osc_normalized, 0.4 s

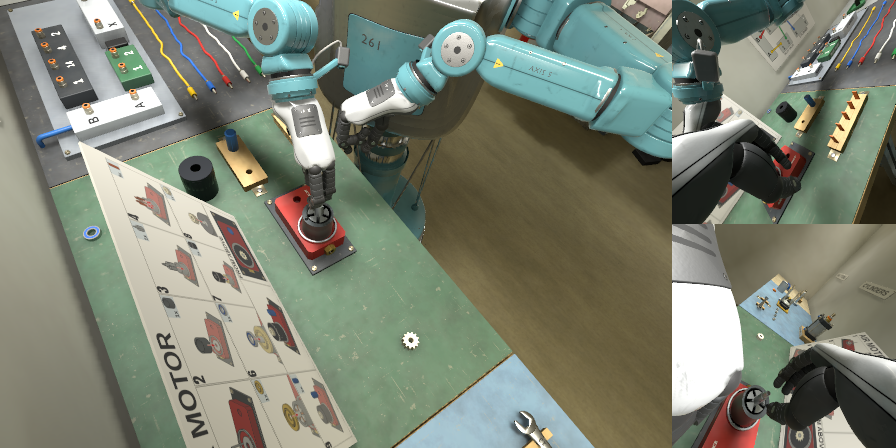R 536 17 138, 5 2 -100, 74 67 5, 20, tips 15 29 124, 24 64 125, 6 65 125. L 414 39 126, 3 -3 -100, -58 82 -4, 6, tips 15 -31 125, 16 -61 125, 6 -44 74. Base. Camera 879 171 621, -52 -17 -84, -42 91 8

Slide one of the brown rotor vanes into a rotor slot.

[0.051, -0.600, 0.088, -0.016, 0.027, 0.391, 0.53, 0.000, 0.000, 0.000, 0.000, 0.000, 0.000, 0.000, -0.007, 0.003, -0.295, -0.577, -0.093, -0.052, -0.010, -0.718, 0.87, 0.000, 0.000, 0.000, 0.000, 0.000, 0.000, 0.000, 0.000, 0.000, 0.000, 0.000, 0.000]
